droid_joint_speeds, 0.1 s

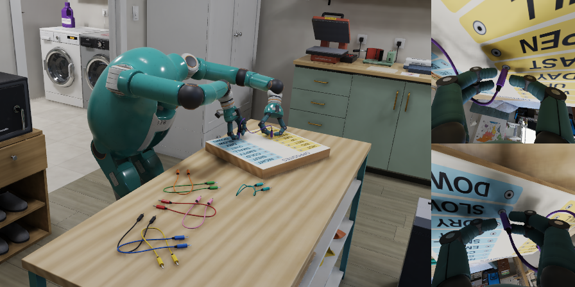R joints 112 29 -79 106 65 -79 16, 454 107 58, 33 19 -92, -1 98 19, 17, tips 0 -18 129, 12 16 130, -12 17 131. L joints 67 72 -37 99 96 -65 -100, 565 214 61, 23 -52 -83, 74 64 -20, 20, tips 0 18 130, 12 -17 130, -12 -21 131. Torso joints 394. Base. Camera 1221 -1534 705, -44 82 -35, 87 49 6

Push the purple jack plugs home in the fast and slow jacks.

[0.05, -0.06, 0.13, -0.32, 0.50, -0.11, -0.33, 0.87, 0.000, 0.000, 0.000, 0.000, 0.000, 0.000, 0.000, 0.000, 0.000, 0.41, -0.07, -0.24, -0.02, -0.24, -0.49, 0.22, 0.86, 0.000, 0.000, 0.000, 0.000, 0.000, 0.000, 0.000, 0.011, -0.001, 0.000, 0.000, 0.000, 0.00]
